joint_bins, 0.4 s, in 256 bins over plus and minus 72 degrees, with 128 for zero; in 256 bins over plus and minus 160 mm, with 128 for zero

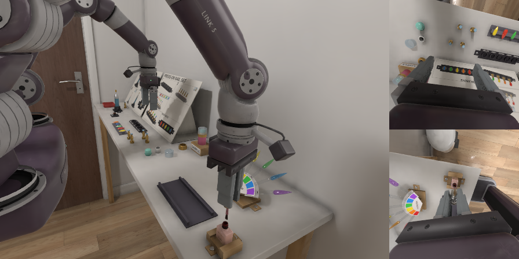R joints 18 27 5 110 0 38 -128, 420 -307 972, 0 0 -100, -94 -34 0, 17. L joints 16 19 25 81 0 54 -16, 472 306 1016, 0 0 -100, 0 100 0, 94. Torso joints 707. Base. Camera 178 -574 1231, 48 81 -33, 86 -50 4

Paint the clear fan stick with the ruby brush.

128 130 130 128 128 124 128 32 128 128 128 128 128 128 128 255 128 128 128 128
